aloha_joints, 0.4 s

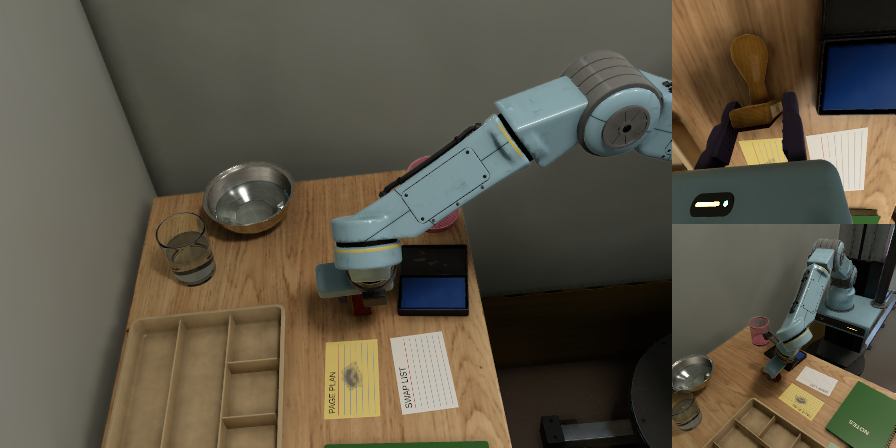R joints -9 53 2 65 -46 79 -92, 701 47 796, 0 -35 -94, -100 -1 1, 43. Torso joints 377. Camera 685 770 1659, 5 -71 -70, -99 4 -12
[-0.160, 0.932, 0.035, 1.143, -0.804, 1.381, -1.607, 0.60, 0.377]

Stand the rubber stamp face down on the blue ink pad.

[0.027, 0.897, 0.211, 1.184, -0.590, 1.280, -1.711, 0.60, 0.377]
